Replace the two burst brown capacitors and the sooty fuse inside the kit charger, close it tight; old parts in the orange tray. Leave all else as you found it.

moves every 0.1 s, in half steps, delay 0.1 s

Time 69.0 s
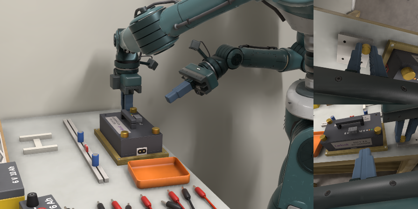C518 R510587542423547457451500587000e618567603 L481606556500600500538500407016e500533486

L500510500
L500500500
hold
hold
hold
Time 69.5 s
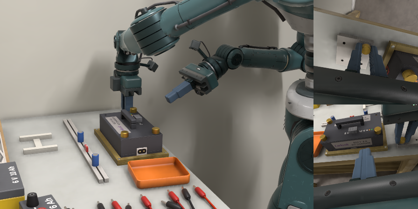C518 R510587542423547457451500587000e618567603 L481607556500600500538500407016e500533486

hold
hold
L501500498500500500510
hold
hold
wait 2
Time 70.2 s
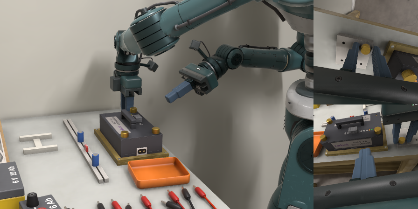C518 R510587542423547457451500587000e618567603 L481607556500600500538500407026e500533486

hold
hold
hold
L499500502
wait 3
L502494501
L502490501500508500500
L500484500499544502500
L498478499499584502500
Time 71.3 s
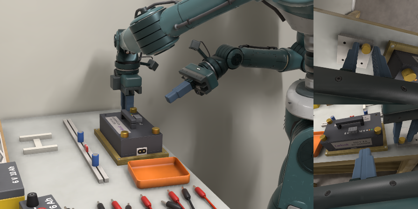C518 R510587542423547457451500587000e618567603 L481605556500600500532500405026e499532486

L498470499500604500500
L500464500500608500500
L500460500502610501500
L502458501500608500500
L501462498499608502500
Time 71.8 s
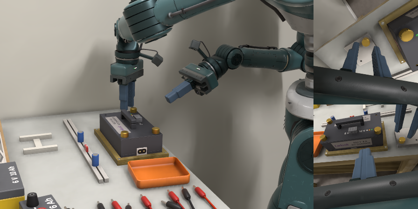C518 R510587542423547457451500587000e618567603 L481596556500600500442500418026e495524484

L500466500499608502500
L501474496500608500500
L501478493500610500500
L503484490500610500500
L504488485500610500500
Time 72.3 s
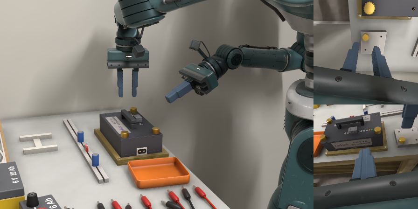C518 R510587542423547457451500587000e618567603 L481589555500600500400500503026e492518482

L508492481500610500500
L508494475499608502500
L509498471499608502500
L511500465500608500500
L513502463500608500500
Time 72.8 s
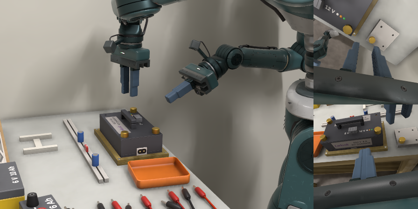C518 R510587542423547457451500587000e618567603 L484587549500600500448500585026e490514476

L511502465500608500500
L510504469500608500500
L508506475500608500500
L506510484499608502500
L503512490499610502500
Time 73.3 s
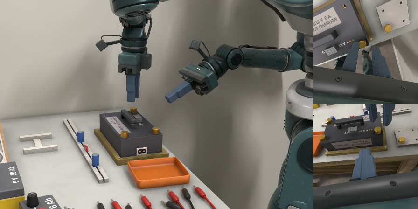C518 R510587542423547457451500587000e617567603 L486588541500600500542500591026e489512469

L502512494500610500500
L501510496500602500500
L500506497500564500500
L500502500500526500500
hold
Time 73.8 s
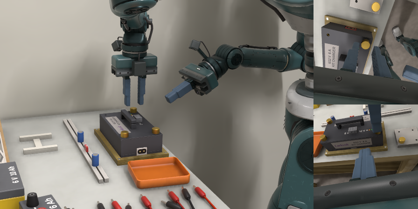C518 R510587542423547457451500587000e618567603 L487590540500600500594500534026e489511469

hold
hold
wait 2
L500508500500512500500
L499516502500524500500
L499520502500530500500
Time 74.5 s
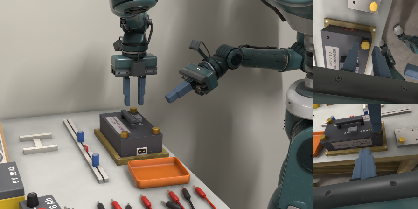C518 R510587542423547457451500587000e618567603 L487592540500600500596500528026e489511470

L500518500500528500500
L500510500500516500500
hold
hold
L500500500500500500483
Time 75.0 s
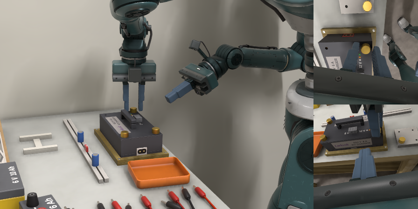C518 R510587542423547457451500587000e617567603 L486594540500600500599500513026e490512470

hold
hold
hold
hold
hold
L500500500500456500500
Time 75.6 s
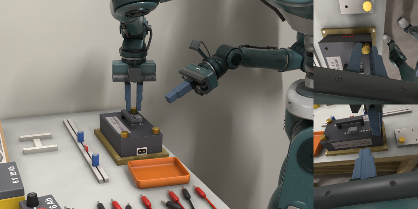C518 R510587542423547457451500587000e618567603 L486594540500600500599500512016e490512470

L500500500500412500500
L500500500500390500500
L500500500500390500500
L500500500500390500500
L500500500501390498500
